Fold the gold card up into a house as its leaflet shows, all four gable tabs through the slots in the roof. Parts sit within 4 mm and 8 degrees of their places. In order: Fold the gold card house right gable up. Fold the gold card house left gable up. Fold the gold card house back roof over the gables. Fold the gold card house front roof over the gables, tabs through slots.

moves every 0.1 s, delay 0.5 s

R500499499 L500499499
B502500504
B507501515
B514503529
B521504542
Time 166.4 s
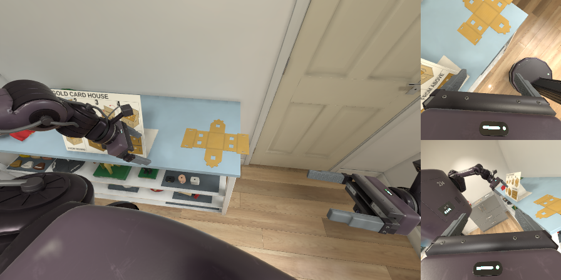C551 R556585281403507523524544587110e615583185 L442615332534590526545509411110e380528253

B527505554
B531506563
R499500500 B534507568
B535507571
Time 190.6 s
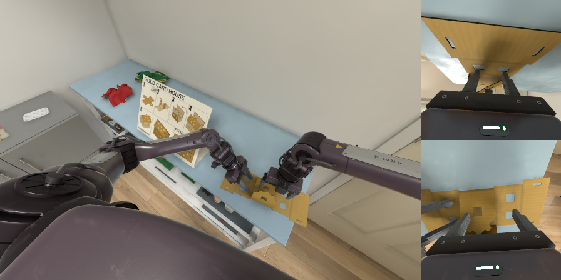C551 R564662308500600500589500455098e608558259 L543668319561574470544500590050e433601314

hold
hold
hold
hold
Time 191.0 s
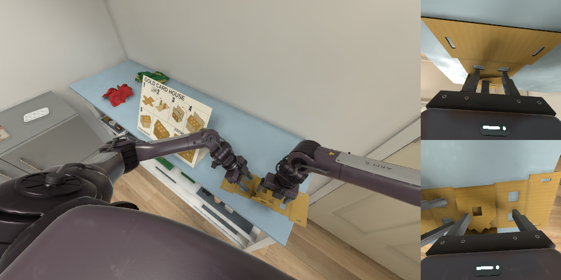C551 R563667307500600500589500455097e607561260 L543668319561574470544500590050e433601315

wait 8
R501495501
R503483505
R507472513
R511468520
R514472526
R515480531
R511483529503500499500
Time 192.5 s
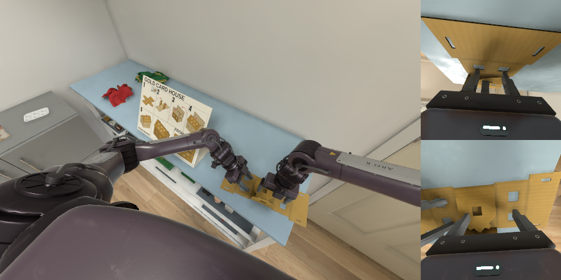C551 R563666307500600500589500455098e607560260 L543668319561574470544500590050e433601315

R504480524508500496500
R497479512508500496500
R490482497504500498500
R487489483e502492497
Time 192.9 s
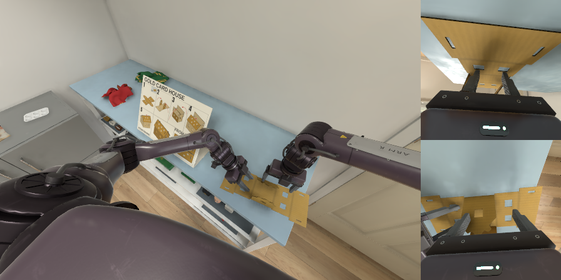C551 R568654315500600500589500455098e607554261 L543668319561574470544500590050e433601314

R487497474
R494505475
R505512485
R512512497500500500500
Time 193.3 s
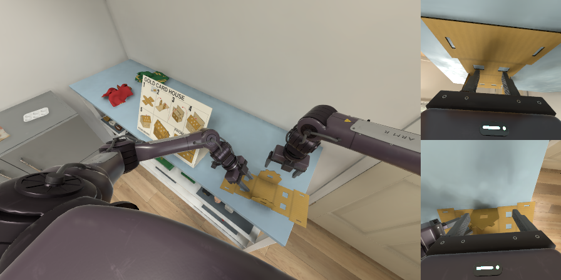C551 R570646325504600508589500455098e605550262 L543668319561574470544500590050e433601314

R511506507
R507502509
hold
R498498495501500500500
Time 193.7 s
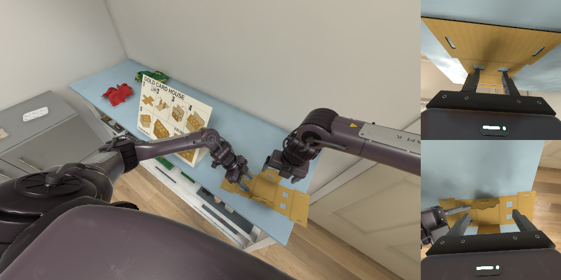C551 R565643317505599509589500455098e608547260 L543667319561574470544500590050e433601314

R492495484
R485492476504500498500
R478490472508500496500
R477489473509500496500
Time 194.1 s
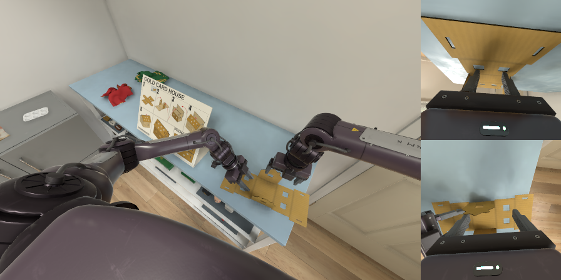C551 R569647318505600509589500455098e608549259 L543667319561574470544500590050e433601314

R482491479507500496500
R489495487505500497500
R495498494
hold
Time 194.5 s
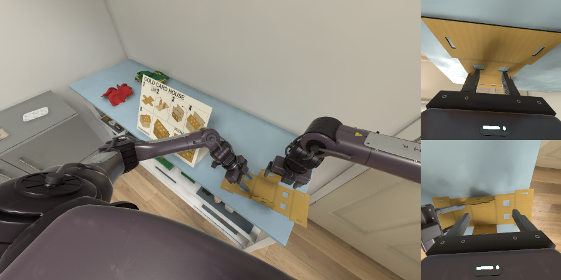C551 R567645314505599510589500455098e610548257 L543667319561574470544500590050e433601314

hold
hold
hold
hold
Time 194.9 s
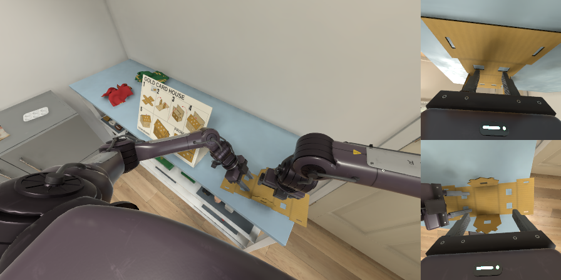C551 R557641304512597523589500455098e610547257 L543667319561574470544500590050e433601315

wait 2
R494500486496500502500e497488502
R488501473492500504500e497486502
R485501468491500505500e498495501
R487503467491500505500
R497509476494500503500
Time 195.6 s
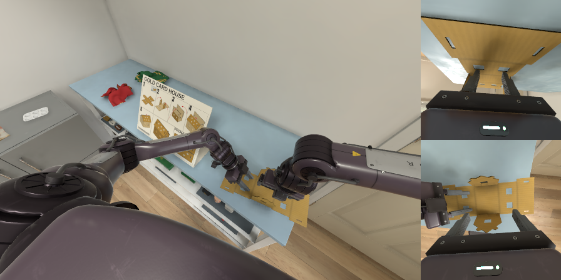C551 R557641303512597523589500455098e610547257 L543667319561574470544500590050e433601315

R508514488
R512511501
R512506510
R510502514
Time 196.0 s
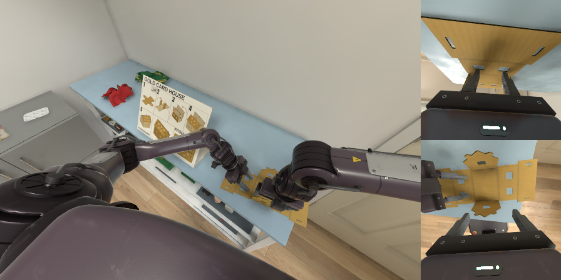C551 R552642292506599512589500455098e609544258 L543668319561574470544500590050e433601315

R508500513
R504499508
R501499500
R499500491
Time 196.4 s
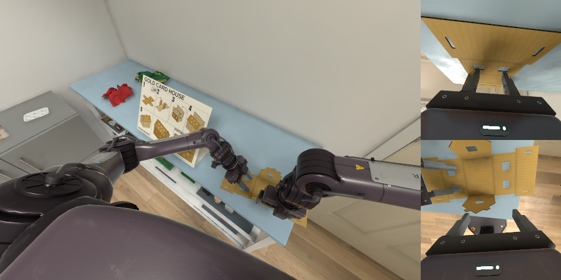C551 R554647289504599509589500455098e611547255 L543668319561574470544500590050e433601315

R499500483
R505500481
R512500484
R510500491
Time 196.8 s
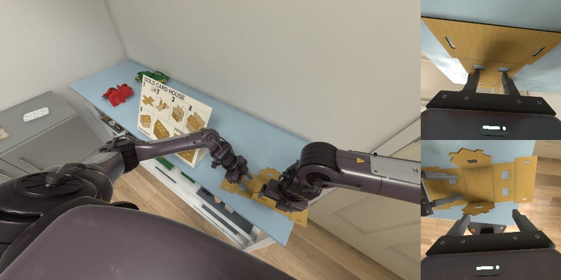C551 R557647294505600509589500455098e612547255 L543668319561574470544500590050e433601314

R504500497
hold
hold
R505501497501500500462 L497496499501501501510
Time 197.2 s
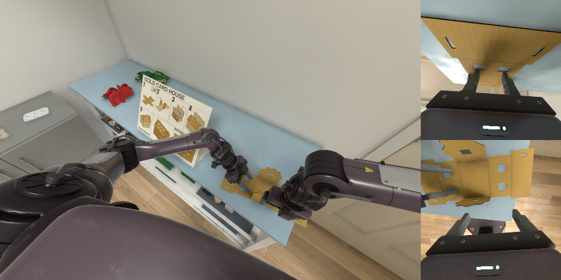C551 R558647287505599509589500455098e614547252 L543668319561574470544500590050e433601314

R511503494502500501500e507499487 L495487500504504502500
R515504492502500502500 L491484504510512504500
R518506491503500502500 L485489506515520505500
R522509492503500502500 L483492509518524506500
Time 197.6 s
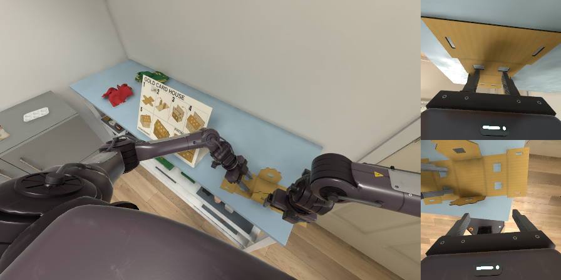C551 R560647286504599509589500455098e616547249 L543668319561574470544500590050e433601315

R524511495501500503500 L483493510518525506500
R524513501500500503500 L483493510518525506500
R523515506498500503500 L483494510518525507500
R521515510497500503500 L485496510517525507500
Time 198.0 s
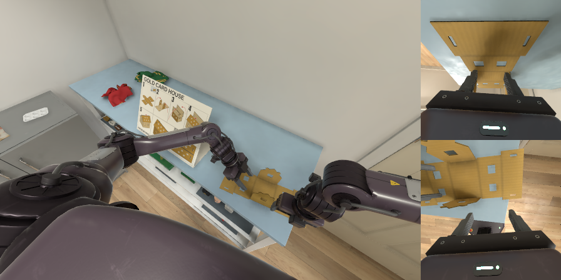C551 R565649284503599512589503455074e619547242 L540663320554579470556493583060e432598317

R520515512497500502500 L487498509515526506500e513481512
R519515512496499502500 L488502507513527506500e515478513
R518514511496499502500 L490504506512528506500e518478512
R516513510497500502500 L492507506511529507500e521480510
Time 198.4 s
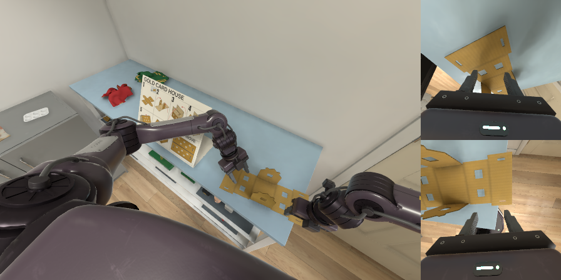C551 R575654283499599513589507455060e623550229 L532660325536590477583480552060e435590323

R513512508498500501500 L494508506509528507500e522487506
R507512505499500501500 L495510504508528507500e523487505
R502512502 L495512504508526506500e522487504
R500511500 L497514503506516504500e515495501
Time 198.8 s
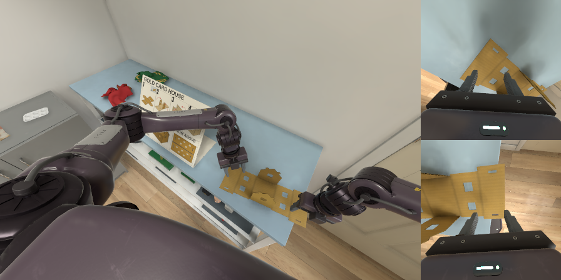C551 R585661288494600507589508455060e623552230 L527660329520597487598481509060e440581328

R499508500 L498515500502506501500e509503499
R498505499 L499510499
L499503500500500500500
L499502500
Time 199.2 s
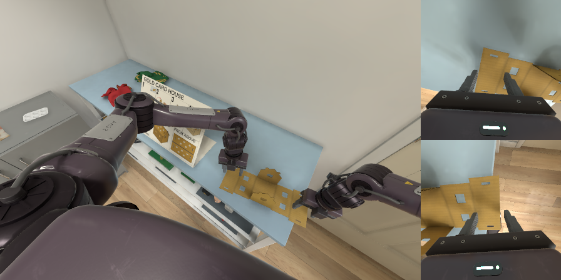C551 R589667291492600503589509455060e622554233 L525665332506600495593493464060e449574331

hold
R498501500
R495500500 L501501498
R491499501 L502500496500500499500
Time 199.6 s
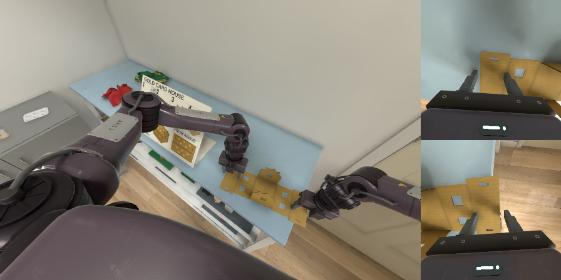C551 R590670291492600504589509455059e622556235 L524669333503600498589496455060e453573332

R491499502 L504500495
R494499501 L504499495
R498498500499500498500 L503498496500500500500
R498497500498500497500 L502496496501500502500
R498494501499500497500 L502494497501499502500
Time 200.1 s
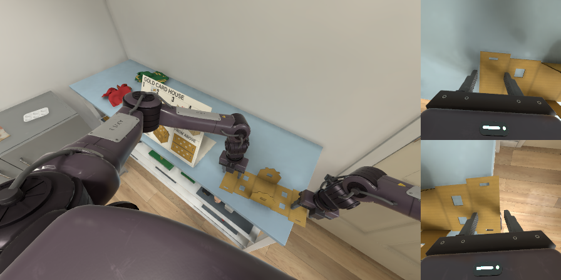C551 R589670292492600504589509455059e622556235 L524669333502600498589497455061e454573332

R498493501500500497500 L502494498501499501500e509493501
R498497500501500500500 L500497498500500499500
R500502499502500504500 L498501499498500496500
R502503498502500505500 L497504500497499495500
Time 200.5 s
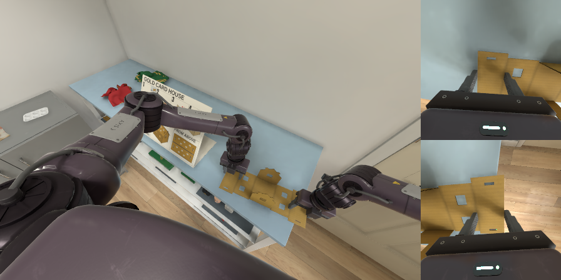C551 R587669292493600503589507455060e621556237 L525669332502600499589498454061e455573331

R503503497502500504500 L496503501498499495500
R500502499 L498501500499500497500
R497500500501500501500 L501500498499500499500
R495499502 L503500498
